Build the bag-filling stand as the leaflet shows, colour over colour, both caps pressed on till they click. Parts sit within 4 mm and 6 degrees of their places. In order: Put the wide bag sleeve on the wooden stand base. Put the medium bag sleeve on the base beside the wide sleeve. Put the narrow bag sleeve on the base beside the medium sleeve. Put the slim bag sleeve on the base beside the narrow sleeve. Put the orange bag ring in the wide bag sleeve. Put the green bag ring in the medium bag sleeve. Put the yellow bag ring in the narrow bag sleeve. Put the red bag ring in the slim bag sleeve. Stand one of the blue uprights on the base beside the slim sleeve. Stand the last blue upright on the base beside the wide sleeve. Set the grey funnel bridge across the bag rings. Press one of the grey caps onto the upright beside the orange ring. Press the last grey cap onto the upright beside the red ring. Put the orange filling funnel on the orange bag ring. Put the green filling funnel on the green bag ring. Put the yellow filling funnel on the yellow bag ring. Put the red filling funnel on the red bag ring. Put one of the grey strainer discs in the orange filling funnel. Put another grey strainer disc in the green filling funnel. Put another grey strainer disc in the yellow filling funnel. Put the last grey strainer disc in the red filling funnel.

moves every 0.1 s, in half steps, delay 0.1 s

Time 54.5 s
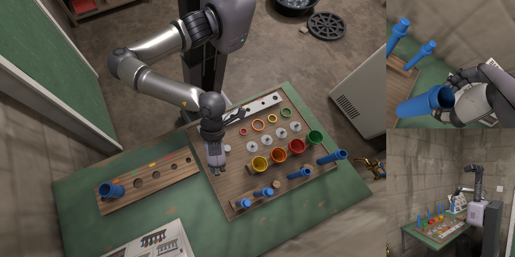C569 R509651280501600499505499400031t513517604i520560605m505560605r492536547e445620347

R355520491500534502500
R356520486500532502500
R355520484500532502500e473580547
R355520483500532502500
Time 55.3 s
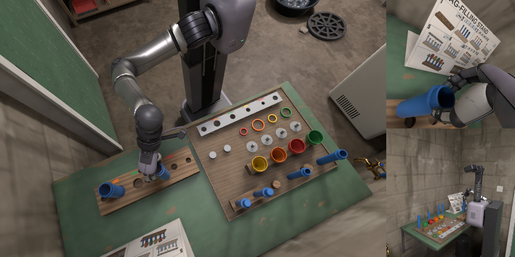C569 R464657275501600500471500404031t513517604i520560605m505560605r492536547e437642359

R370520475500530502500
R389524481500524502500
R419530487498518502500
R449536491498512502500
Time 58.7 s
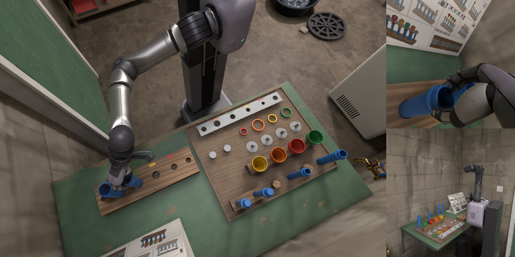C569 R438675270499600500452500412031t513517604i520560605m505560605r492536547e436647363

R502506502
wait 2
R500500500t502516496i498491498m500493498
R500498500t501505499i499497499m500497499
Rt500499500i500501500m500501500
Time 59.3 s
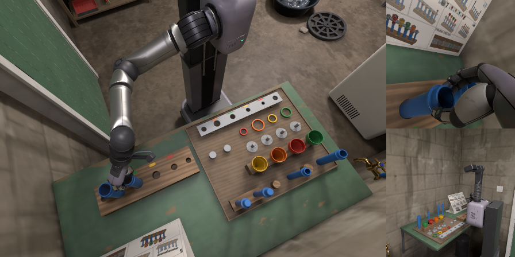C569 R438675270499600500452499412031t513517604i520560605m505560605r492536547e436648364

Rt500498500i501502500m500502500
R502498502t500497500i501503500m500504500
Rt500496500i500504500m500505500
Rt500494500i500507500m500507500r500499504
Rt500496500i499506500
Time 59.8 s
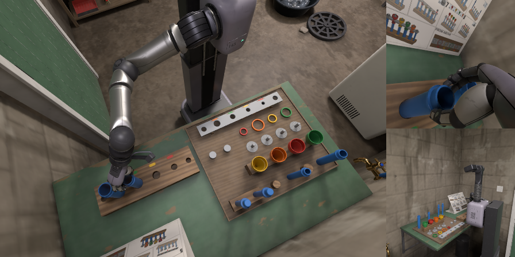C569 R438675270499600500452500412040t513512604i521564605m505565605r492536547e436648363

Rt500498500r500499504
R504486501r500499505
R504464501
R521444502498496502500
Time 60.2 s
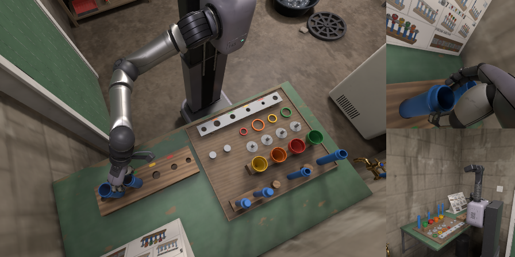C569 R438675270499600500452500412047t513509604i520569605m505569605r492534552e436648363

R546440506498490502500
R578448510500484500500r500500501
R607466513500478500500
R628480515500474500500
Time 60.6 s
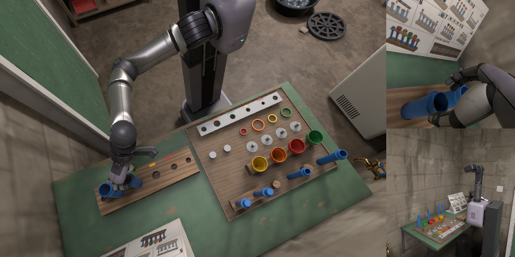C569 R444667270499600499456499410048t513509604i520569605m505569605r492534555e436645362

R639488517500470500500
R643490518502468500500
R644492520502468500500
R645492519502470500500
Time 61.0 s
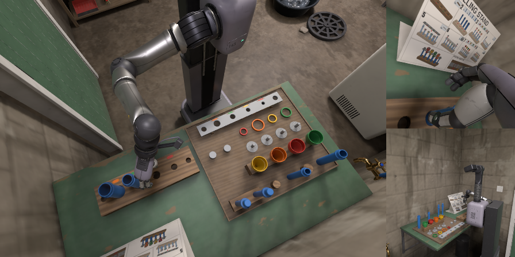C569 R465664273499600499470499404048t513509604i520569605m505569605r492534555e437641359

R645492517500470500500
R643492518500470500500
R643492518500470498500
R643492518502470498500
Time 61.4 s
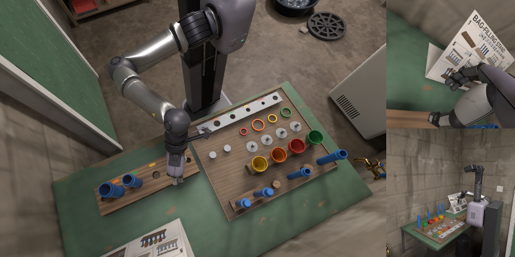C569 R489663275498600499487499401048t513509604i520569605m505569605r492534555e440632352

R643492518502470498500
R643492518502470500500
R643492518500470500500
R643492518500468500500
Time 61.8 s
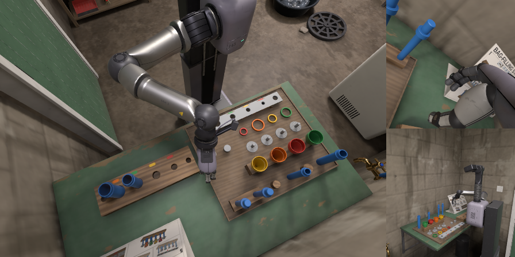C569 R512661278499600500504500400048t513509604i520569605m505569605r492534555e448619344

R643490518500468498500
R643490518500468498500
R643492518500470498500
R644496520500470498500
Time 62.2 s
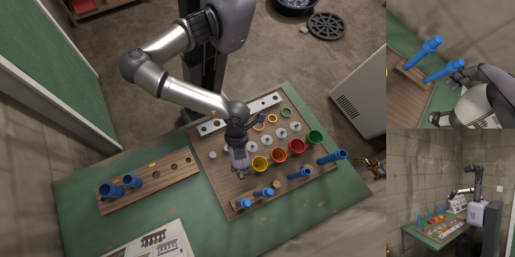C569 R535660280499600499522500402048t513509604i520569605m505569605r492534555e462607336

R644500520500470498500
R644504520502470500500
R643508518500470500500e611494472
R643510518500468500500
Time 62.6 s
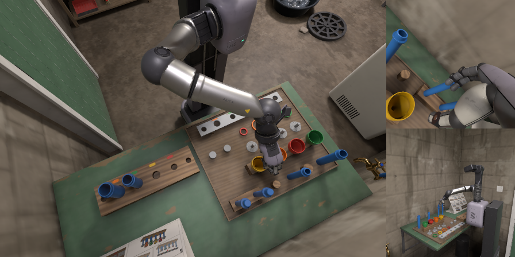C569 R559660283499600500538500408048t513509604i520569605m505569605r492534555e480601330

R643510518500468498500
R641510518500470498500
R644510520500470498500
R644510520500470498500e616534499
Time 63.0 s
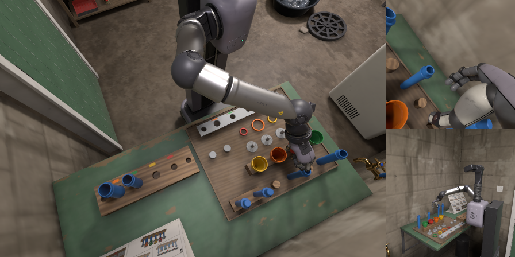C569 R582662286499600500554501416048t513509604i520569605m505569605r492534555e499602327

R644510520500470498500e618544505
R641510518500470498500e619552513
R639510517500470498500
R629512517500472498500
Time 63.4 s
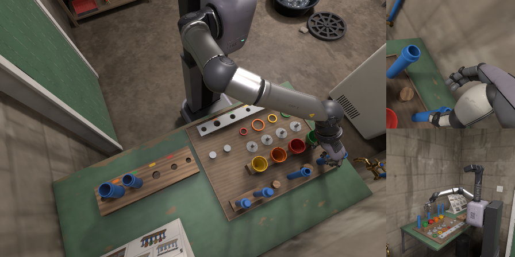C569 R605664289499600500567501426048t513509604i520569605m505569605r492534555e518608327

R610512515500476498500
R585518512498482498500
R559524508498486498500
R536524506
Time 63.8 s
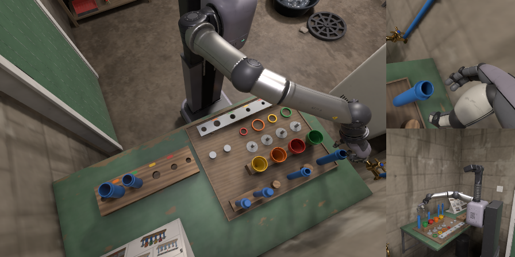C569 R624666291499600500577501436048t513509604i520569605m505569605r492534555e537617334

R517516504
R507508503
hold
hold
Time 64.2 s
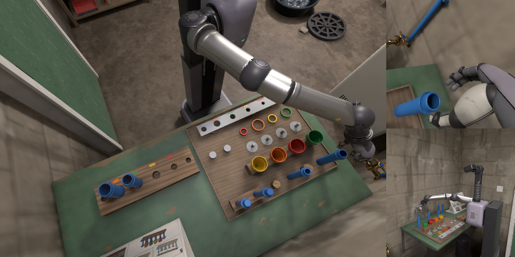C569 R629670291500600500579500439048t513509604i520569605m505569605r492534555e542621337

hold
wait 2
R498498502
R497498503
hold
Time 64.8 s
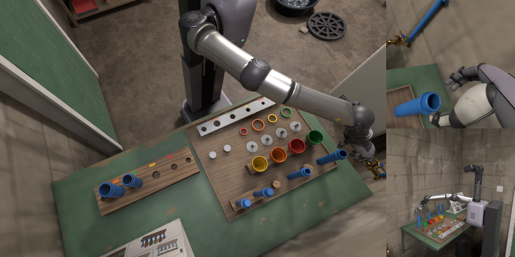C569 R629670291500600500579500439048t513509604i520569605m505569605r492534555e542621337

hold
hold
hold
R498514502t500503500i500498500m500499500
R498530502t501510499i500495500m500496500r500500499
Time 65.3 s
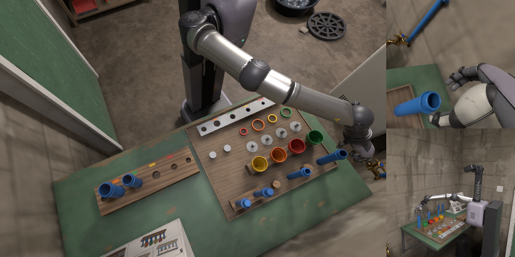C569 R629670291500600500579500439047t513509604i520569605m505569605r492534555e542621336

R498540502502500500500t500504500i500498500m500499500r499500500
R498540502t500511499i500494500m500495500r500500498
R500528502t499496500i500501500m500500501r500500501
Ri500502500
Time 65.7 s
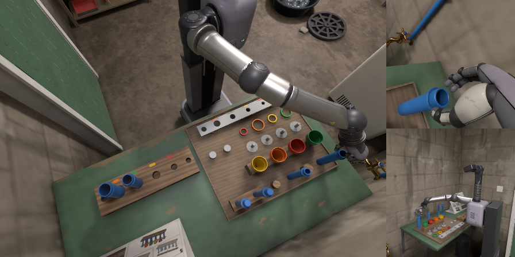C569 R629676291500600500579500439035t513518604i520564605m505566605r491534554e542624336

Rm500502500r500500501
hold
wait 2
Rt501506500i500495500m500495500
hold
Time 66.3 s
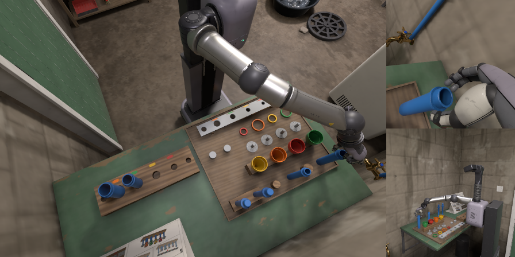C569 R629677291500600500579500439043t512511604i520567605m505567605r492534556e542625336

hold
Rt500504500i500495500m500495500
Rm500495500
Rt500503500i500496500
